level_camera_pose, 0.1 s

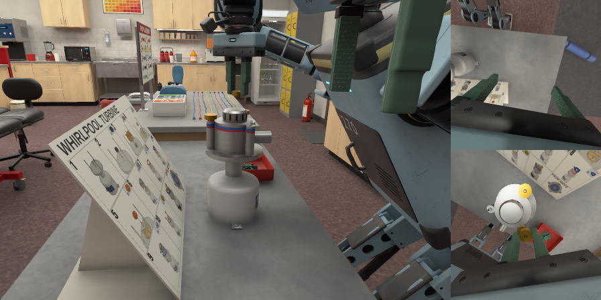R 30 83 677, 1 100 0, -81 1 59, 26. L 123 27 260, 0 100 0, -4 0 -100, 110. Base. Camera 375, 0 32 95, 100 -1 0
R507521419501600500419501559026 L531507315500600500496500400110 B500500500

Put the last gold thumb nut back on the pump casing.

R512521406501600499404501528016
